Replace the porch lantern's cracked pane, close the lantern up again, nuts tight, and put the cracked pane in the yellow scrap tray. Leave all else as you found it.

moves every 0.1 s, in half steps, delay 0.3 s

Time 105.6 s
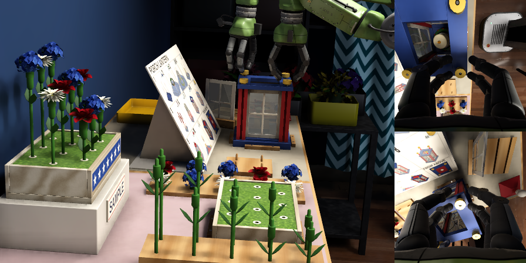C515 R536578743494600503554500584029t519477646i518523647m482523647r482477647e616515753 L568578712502600507597500476029t518523647i518477646m482477647r482523646e635540680

R518498503502618499500 L510498487498618501500
R519498500500618500500 L507500484499618498500
R518496496500618500500 L504498483499618498500
R517498494500618500500 L501498483500618500500
R515498491500618500500e494504499 L498498485500618500500e500490500
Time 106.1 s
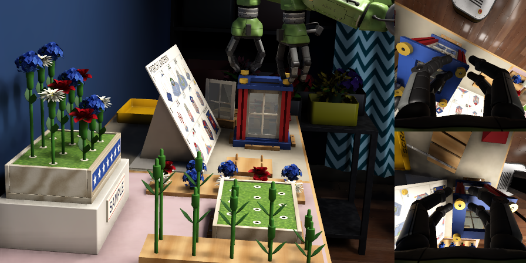C515 R540578745501600507600500491029t519477646i518523647m482523647r482477647e616522753 L571578709507600502523500403030t518523647i518477646m482477647r482523646e637532679

R513500487500618500500 L493498485500618500500e498490501
R511498484500616500500 L490498487498618501500e498488501
R507498484500616500500e494508499 L489500490498618501500e498498501
R502498485500618500500e496496500 L488498496500618500500e497502502
R499498484500618500500e496490500 L486496499500618500500e496504500
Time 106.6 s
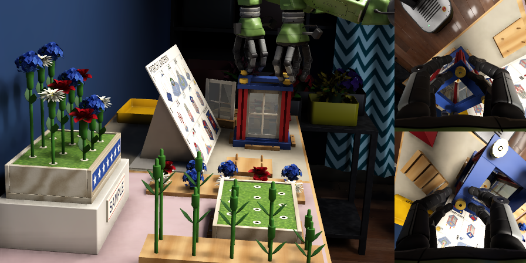C515 R543578742506600503537500407029t519477646i518523647m482523647r482477647e615525753 L570578704505600495423500436030t518523647i518477646m482477647r482523646e638527679

R498498485500618500500e499494498 L485498502500618500500e496504500
R493498488498618501500e498496501 L487500506500618500500e498506501
R489498490498618501500e496496505 L488498507501618502500e500504500
R489498493498618501500e496498500 L492498510501618502500e500504500
R488500496500616500500e497500502 L494500513500614500500e498500501
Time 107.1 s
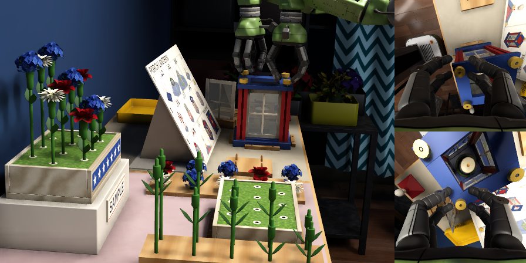C515 R542578737505600495426500433029t519477646i518523647m482523647r482477647e615525752 L565578704497600494413501549030t518523647i518477646m482477647r482523646e638527679

R490506499500598500500e496498500 L497506514500596500500e497504502
R493512500500572500500t500502500i500497500m500496500r500503500e498496501 L499512510500572500500t500497500i500502500m500503500r500498500e498512501
R498508501499540503500t500505500i500495500m500494500r500505500 L500510504501540502500t500495500i500505500m500506500r500496500
Ri500495500m500494500e493550500 L503502501501514502500t500495500r500496500
R503498501500502500500t500505500i500495500m500495500r500505500 L504498500t500495500i500505500m500506500r500496500
